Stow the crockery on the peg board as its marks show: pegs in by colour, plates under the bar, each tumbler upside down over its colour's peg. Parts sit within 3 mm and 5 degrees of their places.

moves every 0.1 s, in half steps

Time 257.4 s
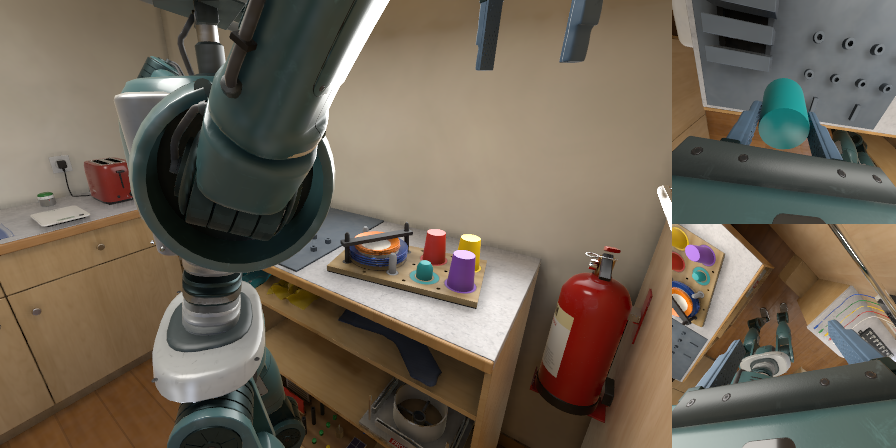C521 R550494352501600500528500404110e516462289 L426581532499600501574501433057e389489479

L596494444499504499500e517492514
L597494443e519496520
L596494441499502499500e522500526
L596494441499504499500e526506533
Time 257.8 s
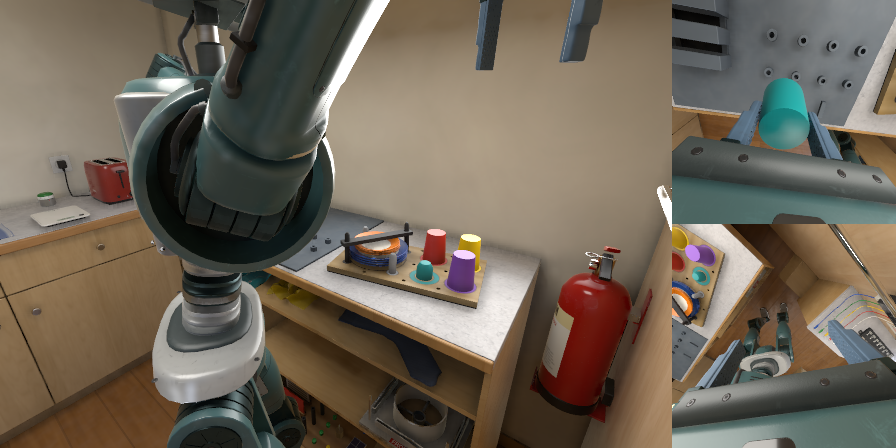C521 R550493352501600500528500404110e516462289 L447580520500600500573500431057e393488483

L596494441500504500500
L596494441500504500500
L596494441
L596494441499502499500
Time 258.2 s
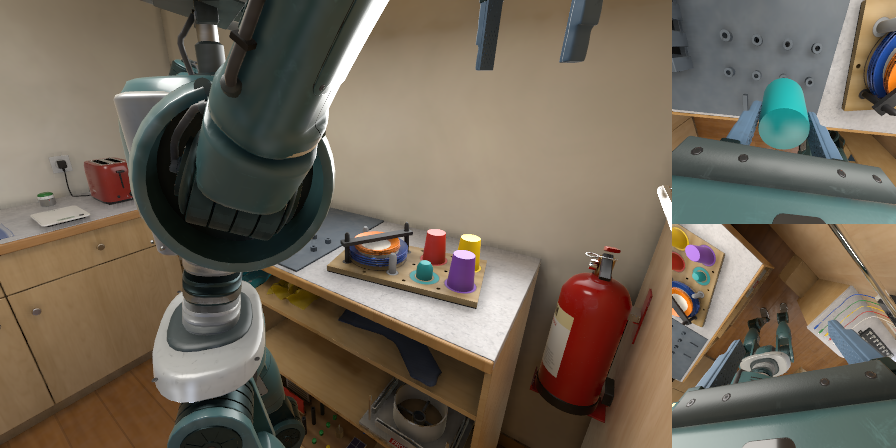C521 R550494352501600500528500404110e516462289 L467579508500600500571501429057e401491493

L595494442499504499500
L596494441
L596494441500504500500
L596494441
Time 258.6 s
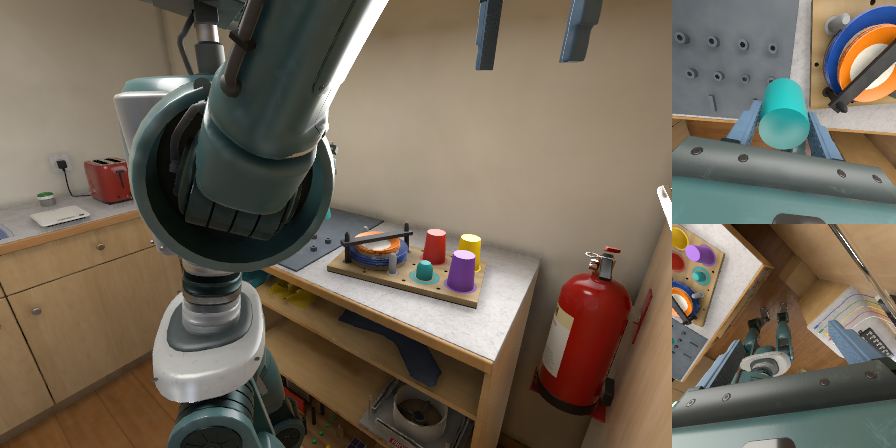C521 R550493352501600500528500404110e516462289 L485578497500600500569500428057e416504505

L595494442500502500500
L596494441500504500500
L597494443
L596494441499504499500e626592498
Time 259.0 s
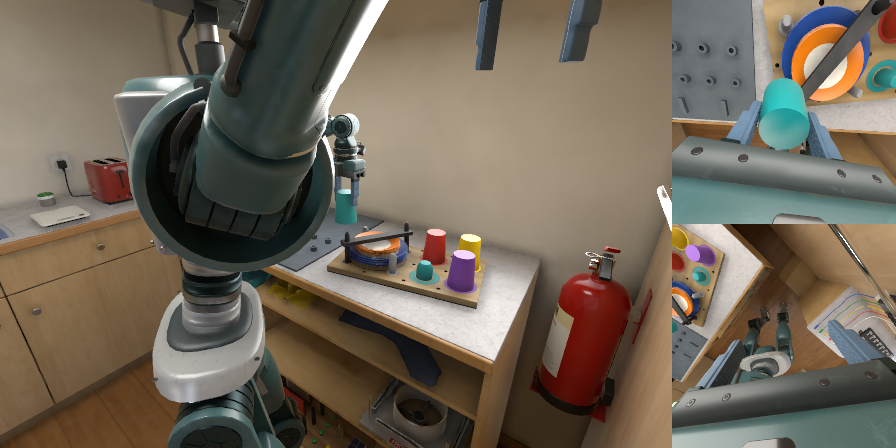C521 R550493352501600500528500404110e516462289 L508576483499600500567501426057e439529512

L596494441499504499500e629568484
L597492440500504500500e628546477
L596494438500504500500e621514473
L596494438500504500500e612494470
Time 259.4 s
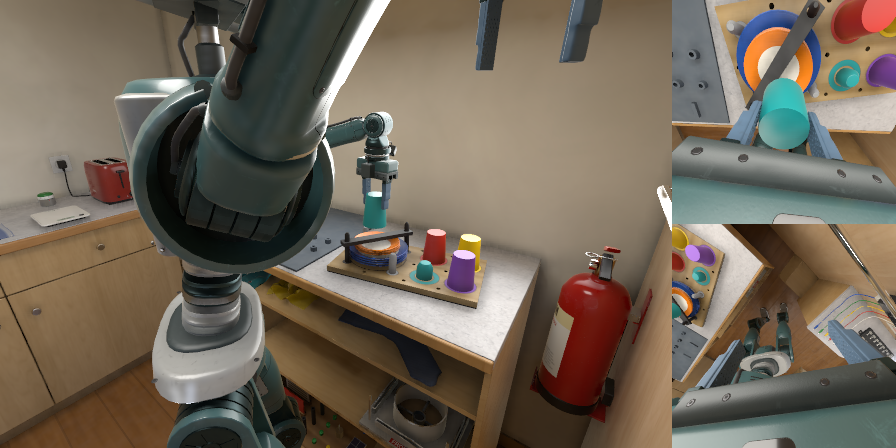C521 R550493352501600500528500404110e516462289 L528575470499600500565501424057e466538507

L596494441500504500500e601484467
L595494442500504497500e596488458
L592494442500504497500e593488450
L582506449e577484453
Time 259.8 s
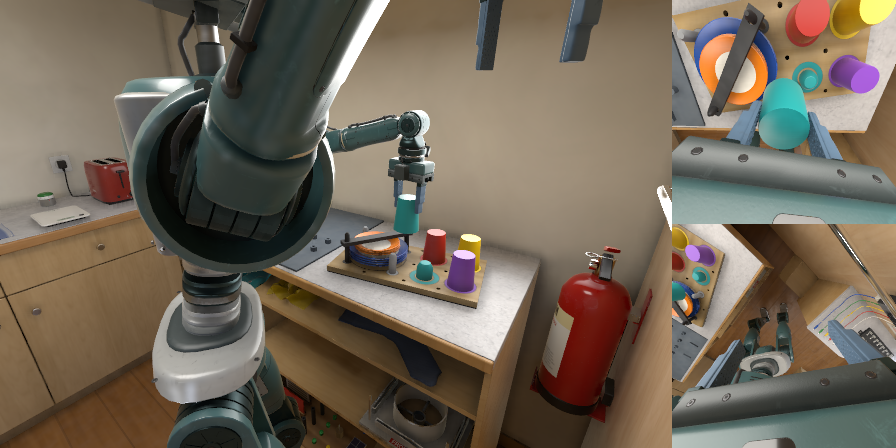C521 R550494352501600500528500404110e516462289 L548574458499600500563501422057e488536498

L566520459e559486460
L544538474499502499500
L523556486
L510566496
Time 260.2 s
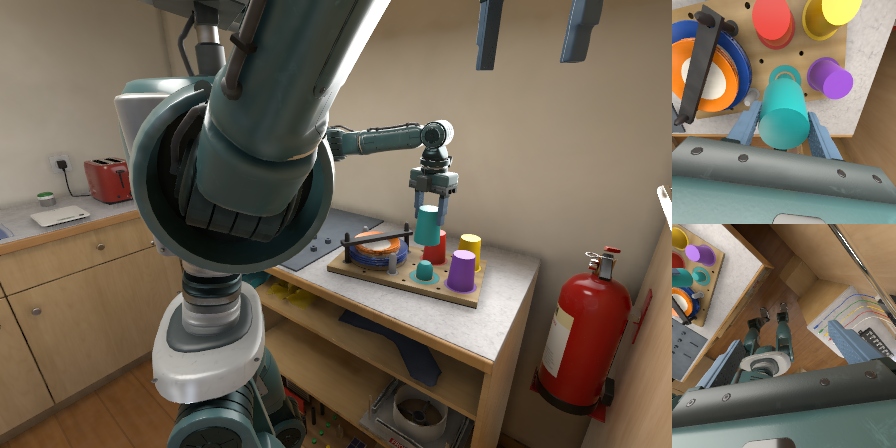C521 R550494351501600500528500404110e516462289 L558581452499600500562500422057e496536492

L503564497
L500552500
L500536500
L500520500
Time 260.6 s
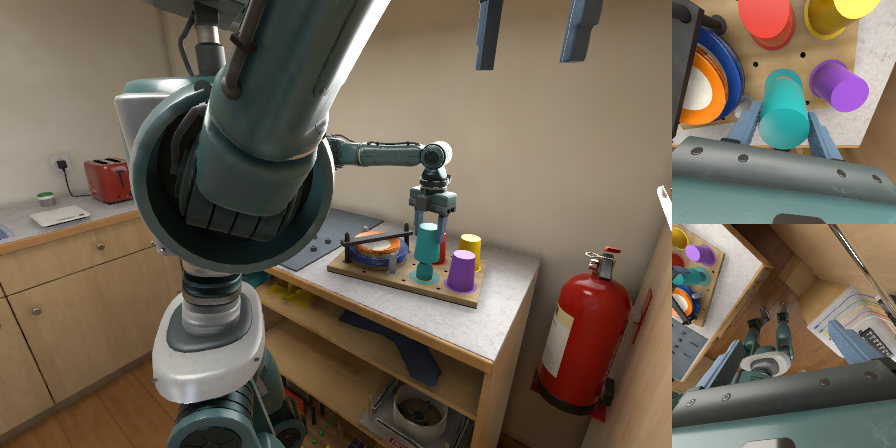C521 R550494352501600500528500404110e516462289 L559593452500600500562500422057e495541491

hold
hold
hold
L499504499501500499500
L497512500
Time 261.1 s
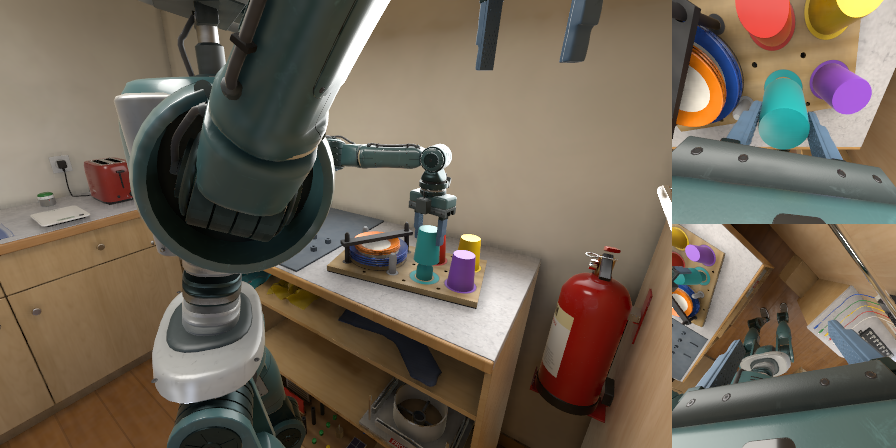C521 R550494352501600500528500404110e516462289 L559593452500600500562500422057e495542491

L496526499501500499500
L497536497501500499500
L499540499
L500540500501500499500
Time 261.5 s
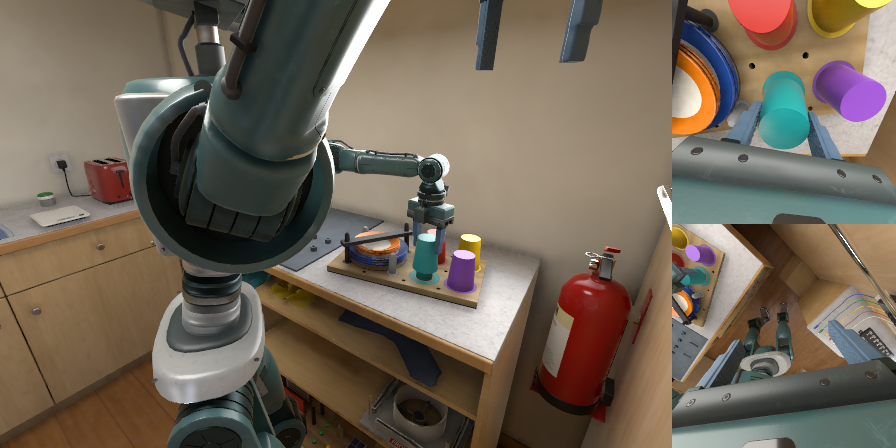C521 R550494352501600500528500404110e516462289 L558600451501600501562500422057e494545490

L500534500
L500524500
L500514500
L500508500
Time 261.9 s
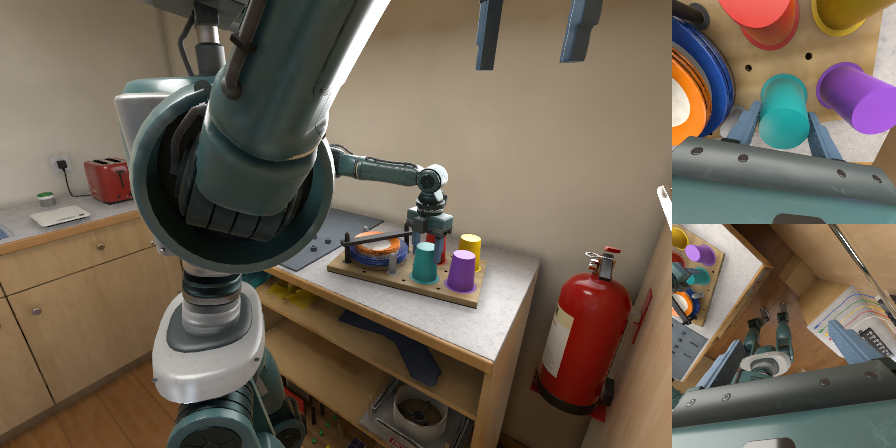C521 R550494352501600500528500404110e516462289 L558606451501600502562500422057e494547489

hold
hold
hold
L500500500500500500519
hold
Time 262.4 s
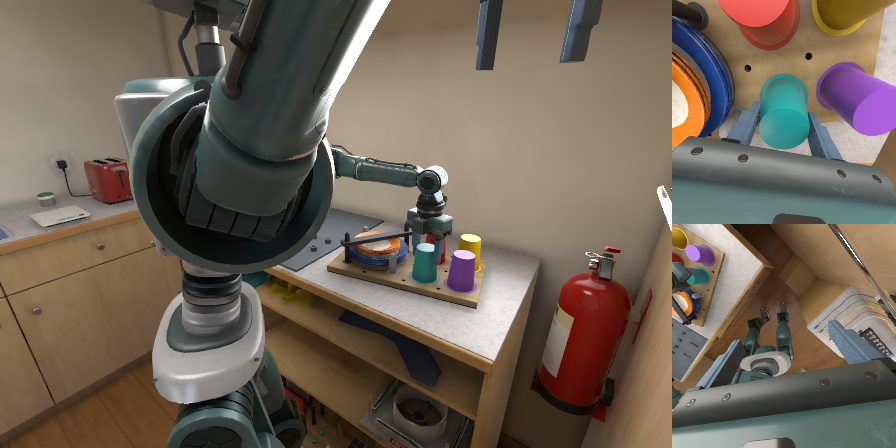C521 R550494352501600500528500404110e516462289 L558607451501600502562500422057e494547489

hold
hold
hold
hold
L500494500
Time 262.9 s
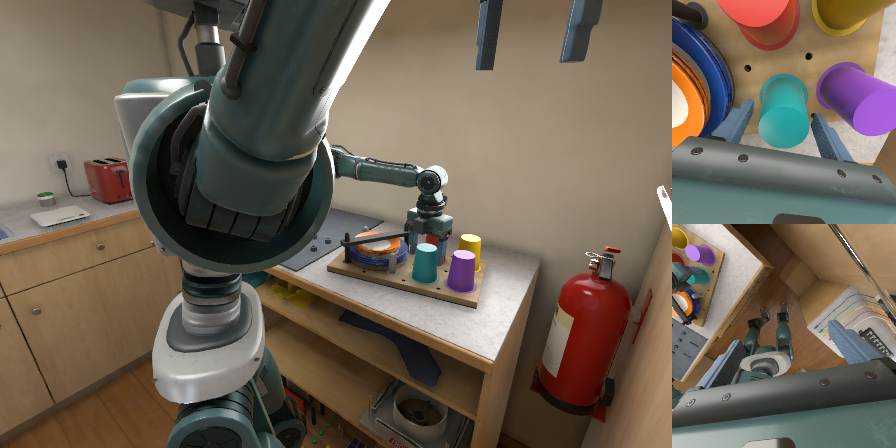C521 R550494352501600500528500404110e516462289 L558607451501600502562500422076e494547489

L500484500
L500468500e503482506
L499448501e504472510
L489432500
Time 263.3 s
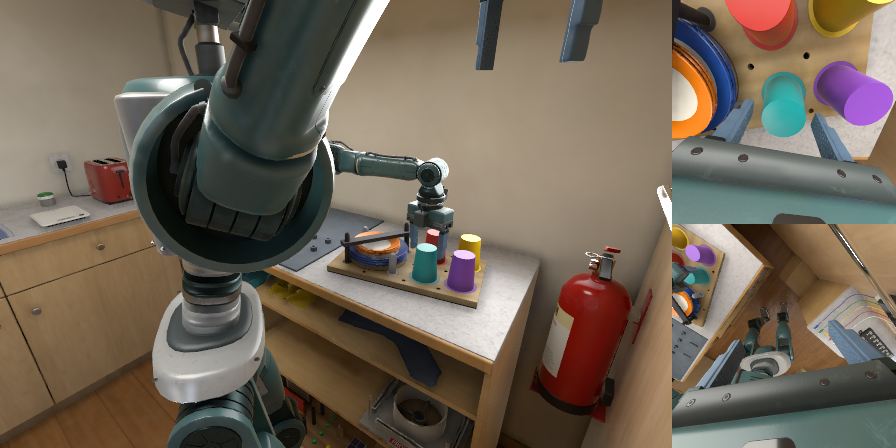C521 R550494352501600500528500404110e516462289 L558600451502600502562500422076e494544491

L475424497
L455424493
L435428490
L425434489
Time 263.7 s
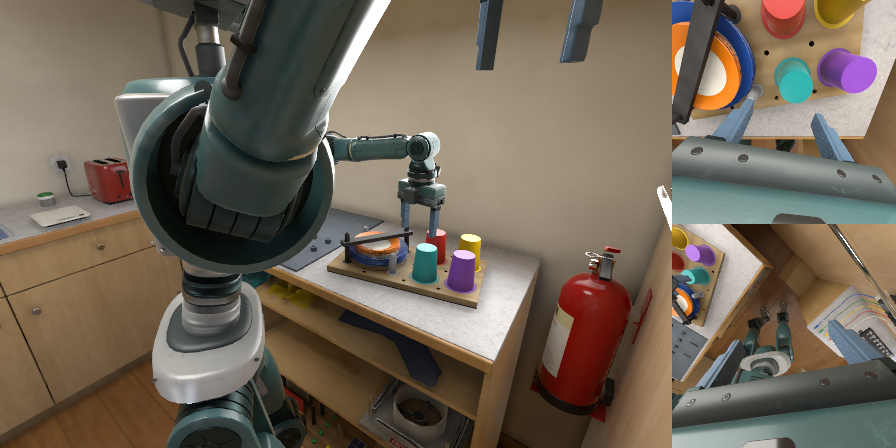C521 R550494352501600500528500404110e516462289 L549584450502600502562500422076e490538496

L427444490
L441458493
L462474495
L479486495
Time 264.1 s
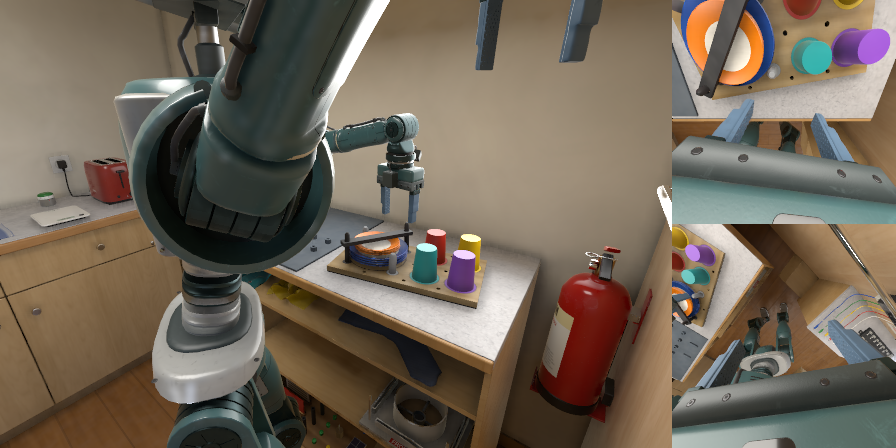C521 R550493352501600500528500404110e516462289 L538575448502600502562500422076e485535500

hold
hold
hold
L494506506500498500496
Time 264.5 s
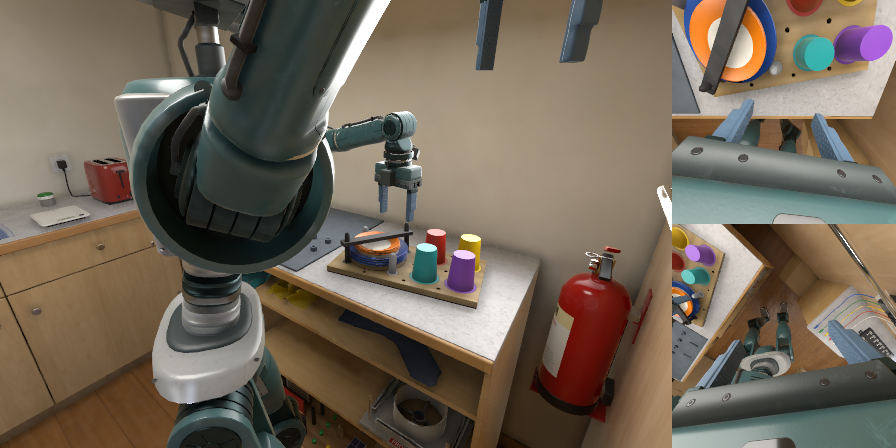C521 R550494352501600500528500404110e516462289 L536574448502600502562500422076e485535500

L487512510500496500500
L476522518499492501496
L466532528499488501496
L457542536499484501496e440502527
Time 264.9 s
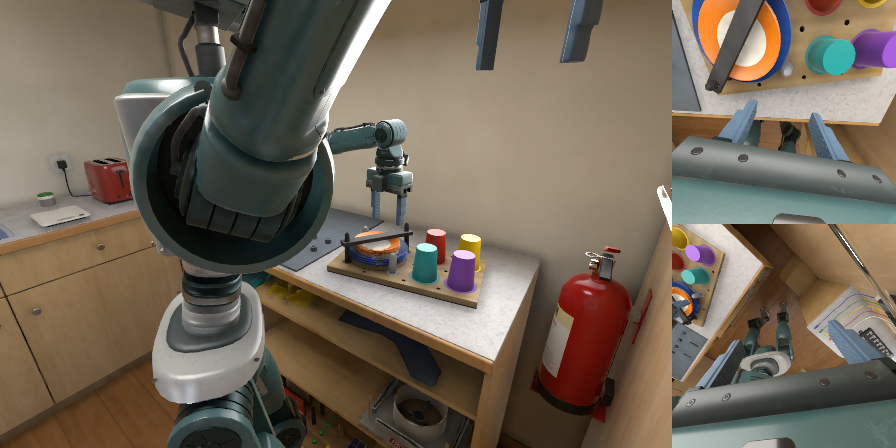C521 R550494351501600500528500404110e516462289 L530580453501600501568500426067e479537503

L450548540499482501496
L447550540499480501496
L450550537499482501496
L460550530499486501496
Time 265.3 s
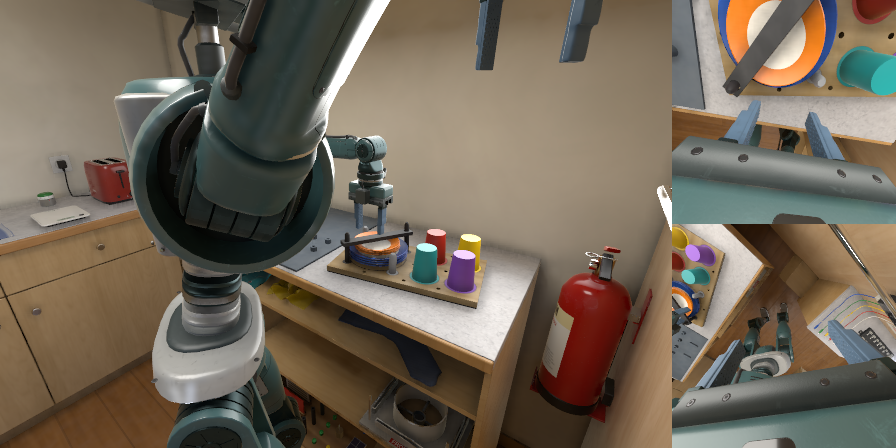C521 R550493352501600500528500404110e516462289 L519590461500600500577500436059e464537508

L470552523500488500496
L483552514500492500496
L493550507500498500496
L497544503500500500496
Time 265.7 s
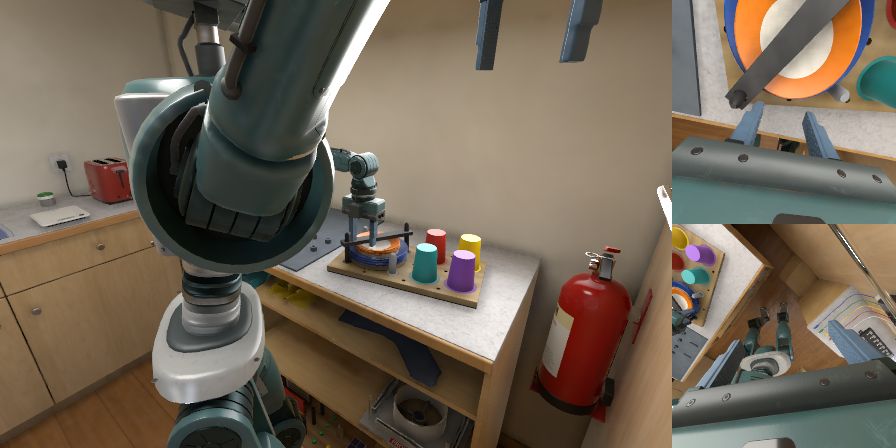C521 R550494352501600500528500404110e516462289 L516599463500600500580500439052e457539509

L500538500500500500496
L500528500500500500496
L500518500500500500496
L500508500500500500496
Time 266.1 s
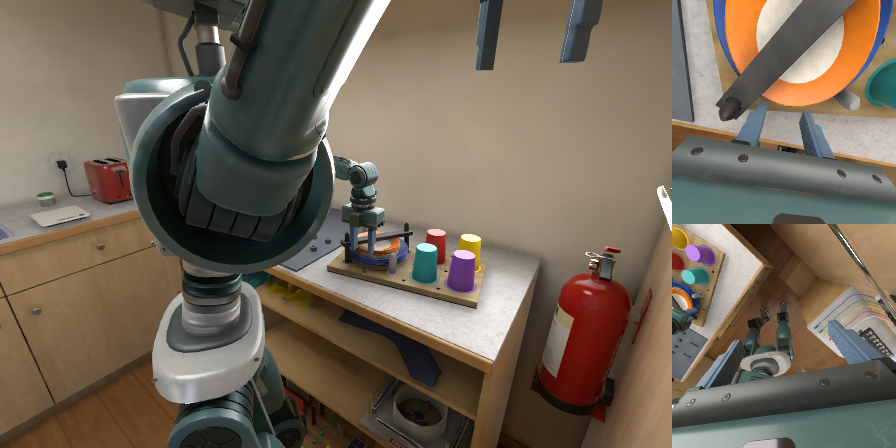C521 R550494352501600500528500404110e516462289 L516606463500600500580500439043e457541509

L500502500500500500496
L500500500500500500496
L500500500500500500496
L501500501500500500496
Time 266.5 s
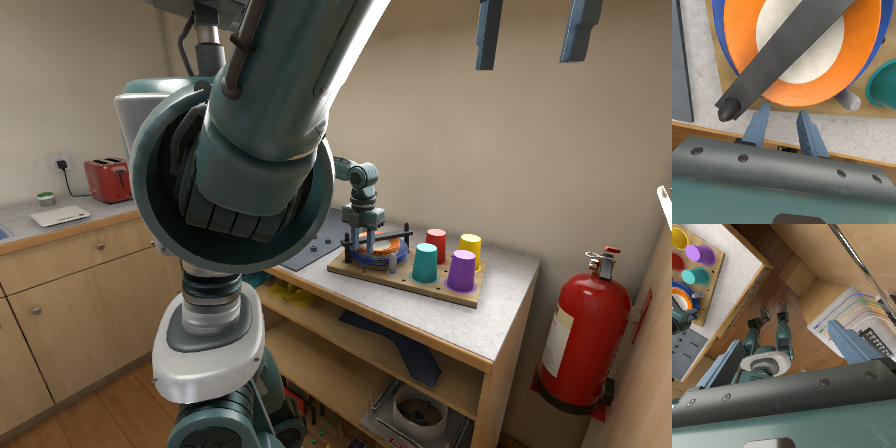C521 R550494352501600500528500404110e516462289 L516606463500600500580500439035e457541509

L501500501500500500496
L500500500500500500496
L500500500500500500496
L500500500500500500496
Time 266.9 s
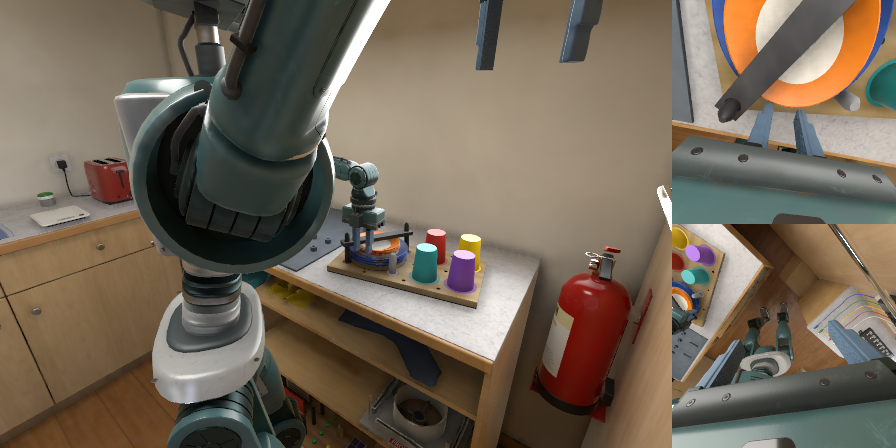C521 R550494352501600500528500404110e516462289 L516606463500600500579500439027e457541509

L500500500500500500496
L500500500500500500496
L500500500500500500496
L500500500500500500496
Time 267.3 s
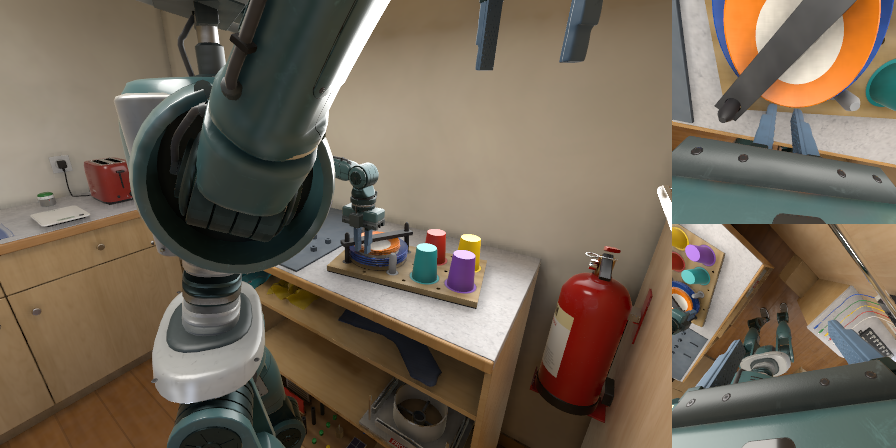C521 R550494352501600500528500404110e516462289 L516606463500600500579500439020e457541509

L500500500500500500496
L500500500500500500496
L500500500500500500496
L500500500500500500496
